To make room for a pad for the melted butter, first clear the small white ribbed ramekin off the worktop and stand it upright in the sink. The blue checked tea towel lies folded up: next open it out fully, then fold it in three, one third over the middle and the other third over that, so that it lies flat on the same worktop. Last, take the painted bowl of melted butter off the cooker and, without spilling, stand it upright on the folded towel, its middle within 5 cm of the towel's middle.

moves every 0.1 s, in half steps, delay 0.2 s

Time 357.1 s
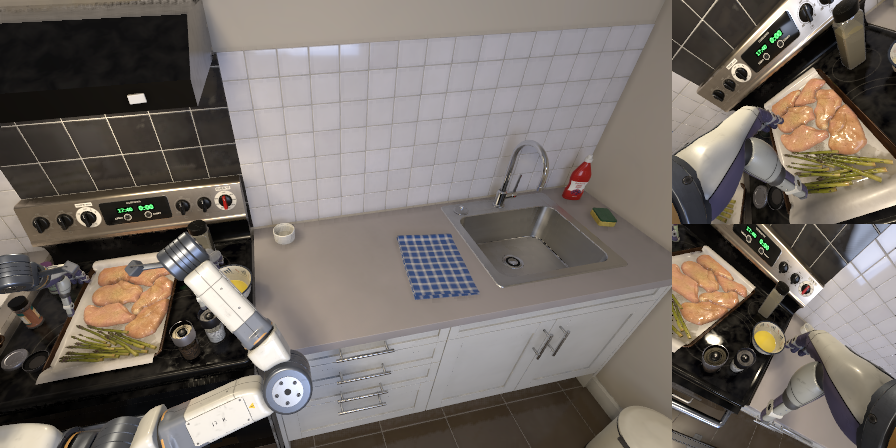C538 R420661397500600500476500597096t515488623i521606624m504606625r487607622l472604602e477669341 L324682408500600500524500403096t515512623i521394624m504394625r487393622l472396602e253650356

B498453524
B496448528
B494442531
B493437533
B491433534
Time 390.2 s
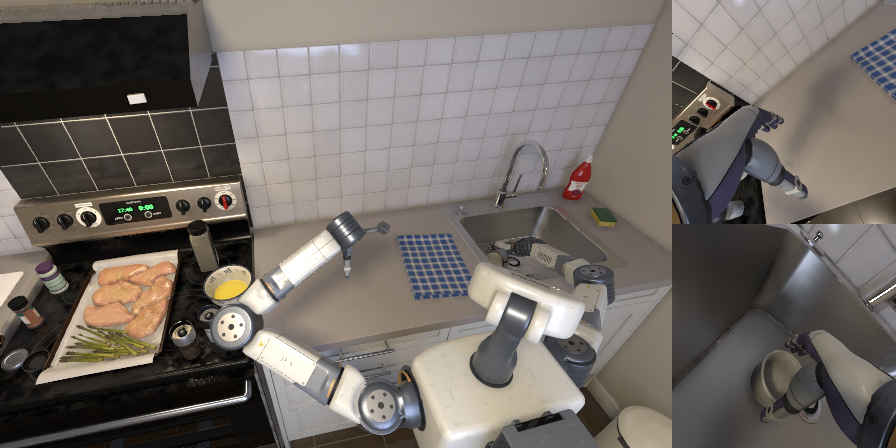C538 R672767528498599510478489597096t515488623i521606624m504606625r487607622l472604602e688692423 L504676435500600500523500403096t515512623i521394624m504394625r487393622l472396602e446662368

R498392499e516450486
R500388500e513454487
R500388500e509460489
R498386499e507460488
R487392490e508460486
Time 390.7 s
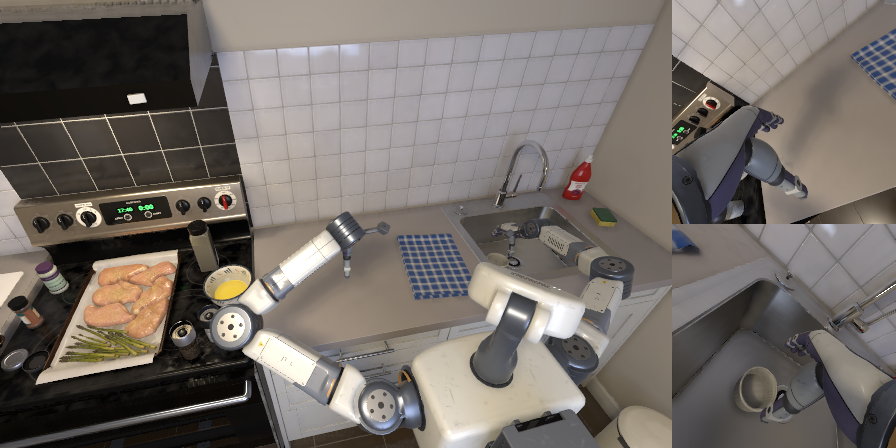C538 R672741528498599511478489597096t515488623i521606624m504606625r487607622l472604602e692680420 L504677435500600500523500403096t515512623i521394624m504394625r487393622l472396602e446662368

R465402476498500499500e510462483
R441424462e515466476
R422452448496500500500e515472476
R411476439494500499500
R408484436494498499500
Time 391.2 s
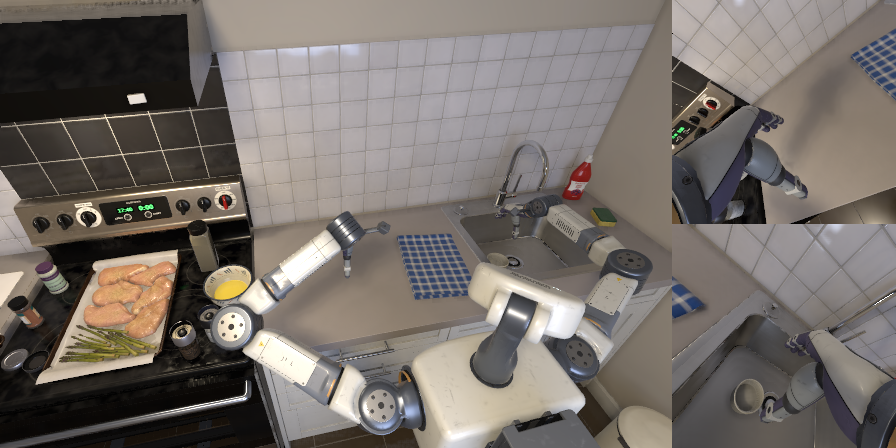C538 R664717522498599510478490597096t515488623i521606624m504606625r487607622l472604602e695671415 L504676435500600500523500403096t515512623i521394624m504394625r487393622l472396602e446662368

R408486436496498500500
R408486436495500501500
R406484435496500500500e495480501
R406484435496500500500e489478507
R408486436494500499500e484474511
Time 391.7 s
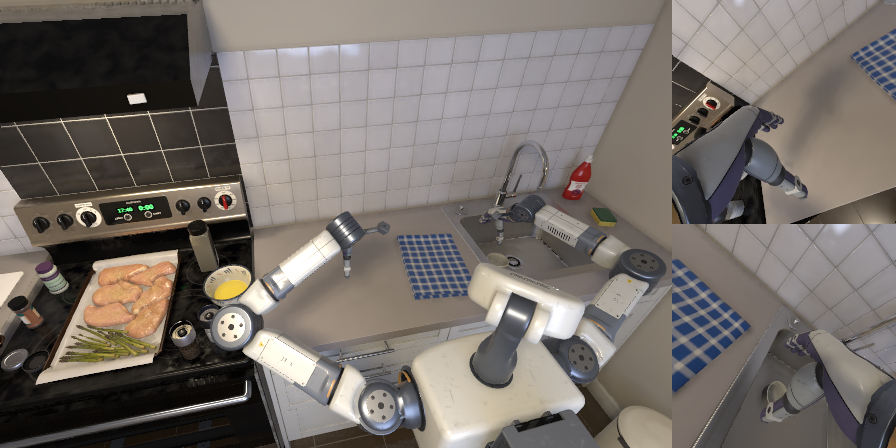C538 R641713506499600506478494597096t515488623i521606624m504606625r487607622l472604602e696668413 L504676435500600500523500403096t515512623i521394624m504394625r487393622l472396602e446662368

R408486436e479474515
R410486440496500500500
R416488442496500500500
R430490453496500500500
R451492465496500500500
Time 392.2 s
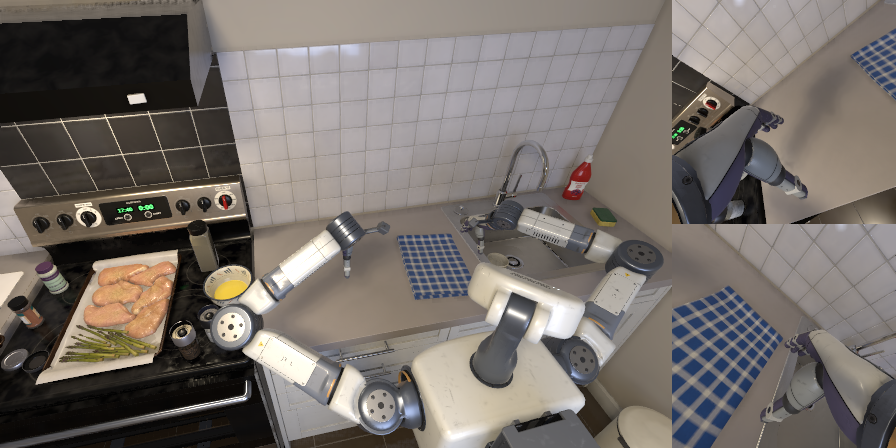C538 R618709490500600502478498598096t515488623i521606624m504606625r487607622l472604602e691661417 L504676435500600500523500403096t515512623i521394624m504394625r487393622l472396602e446662368

R470496480
hold
hold
hold
hold
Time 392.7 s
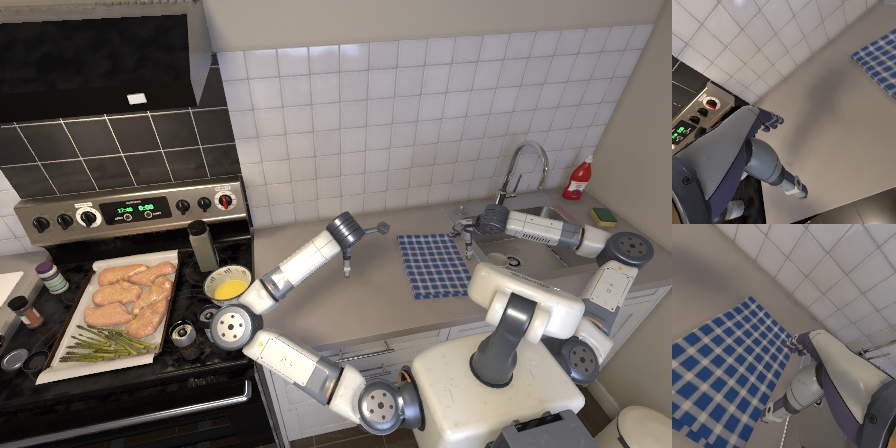C538 R609708483501600500478500598096t515488623i521606624m504606625r487607622l472604602e688659419 L504676435500600500523500403096t515512623i521394624m504394625r487393622l472396602e446662368

hold
hold
hold
Lr500502500
Li501500500m501500500r500520501l501508504
Li502500500r501552487l503537506
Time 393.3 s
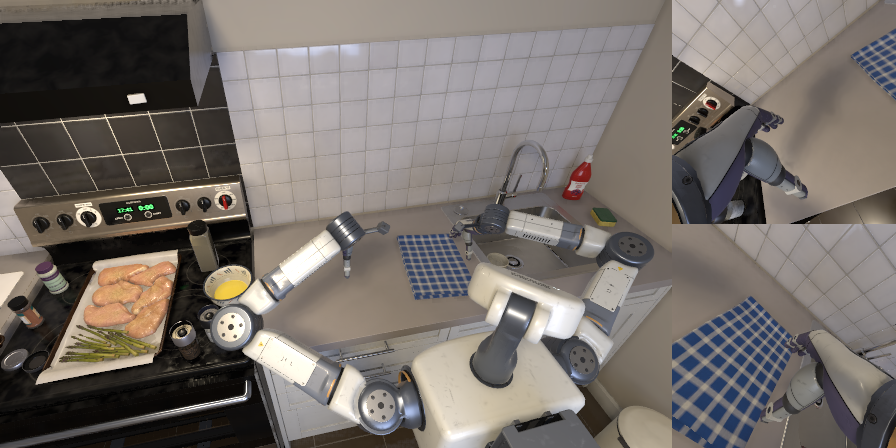C538 R609708483500600500478500598096t515488623i521606624m504606625r487607622l472604602e688659419 L504676435500600500523500403096t515512623i521394624m504394625r487393622l472396602e446662368

Lm502500500r502563457l507561486
Li502500500r502543447l506555457
Lr502515460l505527453
Lr501502486
Lr500500498l500499491
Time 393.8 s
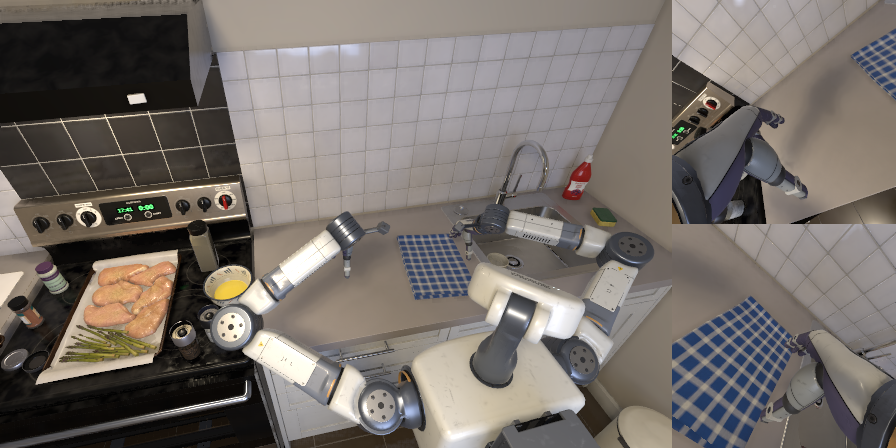C538 R609708483500600500478500598096t515488623i521606624m504606625r487607622l472604602e688659419 L504676435500600500523500403096t515512623i523395624m506394625r489459584l478457590e446662368

Lr500500498
Rr500499500 Lr500499496l500500498
Ri502499501m501500500r500481501l500494503 Ll500500499
Rm502500500r501448487l503469507
Ri503500501m502500500r502438462l506441490
